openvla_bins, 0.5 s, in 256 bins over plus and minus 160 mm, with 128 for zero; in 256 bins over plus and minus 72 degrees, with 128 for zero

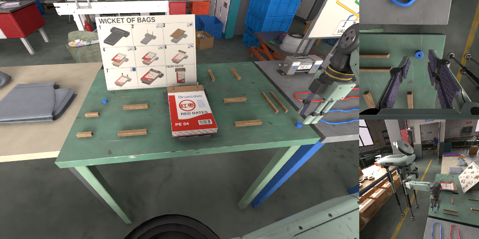R 440 -17 565, 0 71 71, 12 70 -70, 35. Base. Camera 449, 0 -70 -71

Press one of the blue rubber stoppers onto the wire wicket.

127 146 146 128 128 128 75 128 128 128
